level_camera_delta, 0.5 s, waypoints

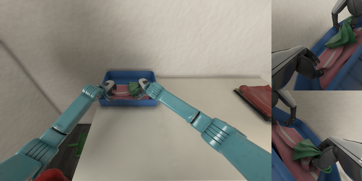R 36 460 518, -10 92 39, -23 -40 89, 15, tips 15 34 122, 21 64 124, 4 63 124. L -151 470 509, 9 93 37, -22 38 -90, 25, tips 15 -27 124, 21 -67 125, 4 -67 125. Base. Head 0 42. Camera 519, 0 67 74, 100 0 0

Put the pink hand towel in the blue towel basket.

R501493492500500500524t500486502i500510501m500510501 L499492493500500500507t500504500i500496500m500496500
